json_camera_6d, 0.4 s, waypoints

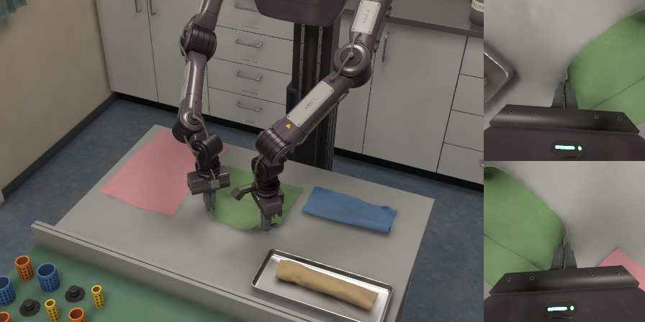R -92 129 1799, 1 80 60, -94 21 -27, 2. L 66 178 1734, 0 80 60, -35 -57 75, 2. Base. Camera 2069, -1 -78 -62
{"right": {"position": [-0.092, 0.129, 1.799], "rotation": [0.347, 0.563, -0.750, -0.938, 0.213, -0.274], "gripper": 0.002}, "left": {"position": [0.066, 0.178, 1.734], "rotation": [-0.939, 0.210, -0.274, -0.345, -0.566, 0.749], "gripper": 0.002}, "base": [0.000, 0.000, 0.000]}

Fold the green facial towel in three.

{"right": {"position": [-0.089, 0.130, 1.804], "rotation": [0.347, 0.565, -0.748, -0.938, 0.214, -0.273], "gripper": 0.001}, "left": {"position": [0.067, 0.179, 1.740], "rotation": [-0.939, 0.211, -0.273, -0.345, -0.568, 0.747], "gripper": 0.002}, "base": [0.000, 0.000, 0.000]}
